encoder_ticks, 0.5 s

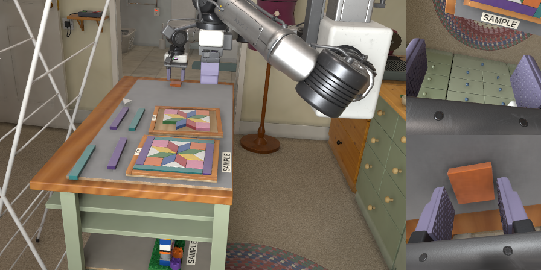R joints 82 60 -86 87 86 -87 -60, 554 -425 906, 0 0 -100, 100 -5 0, 49. L joints 115 68 -87 111 110 -111 47, 419 368 1156, 0 0 -100, 0 -100 0, 94. Torso joints 268. Base. Camera 430 1311 1419, 0 -91 -41, -100 -2 5
2982,2734,1070,3040,3031,1059,1363,49,3361,2816,1063,3309,3295,782,2586,94,268,0,0,2048

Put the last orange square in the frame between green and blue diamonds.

2967,2731,1067,3035,3025,1074,1362,56,3361,2817,1063,3309,3295,782,2586,94,268,0,0,2048
